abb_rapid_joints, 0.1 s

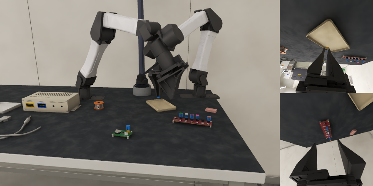R joints 50 34 68 47 81 -15, 379 99 107, 22 50 -84, -92 39 -1, 66. L joints 66 -14 135 34 108 32, 194 71 50, 44 -24 -86, 50 87 2, 11. Camera 1138 -41 325, -96 2 -27, 3 100 -1
T_ROB_R: MoveAbsJ [49.5,33.6,67.6,47.0,80.9,-14.8], vmax, fine, tool0;
T_ROB_R: g_MoveTo 65.8;
T_ROB_L: MoveAbsJ [66.2,-14.1,135.1,34.3,108.0,32.0], vmax, fine, tool0;
T_ROB_L: g_MoveTo 10.9;

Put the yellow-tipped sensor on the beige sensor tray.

T_ROB_R: MoveAbsJ [49.5,33.5,67.4,47.6,80.9,-14.8], vmax, fine, tool0;
T_ROB_R: g_MoveTo 65.7;
T_ROB_L: MoveAbsJ [66.2,-14.1,135.2,34.3,108.0,32.0], vmax, fine, tool0;
T_ROB_L: g_MoveTo 8.3;
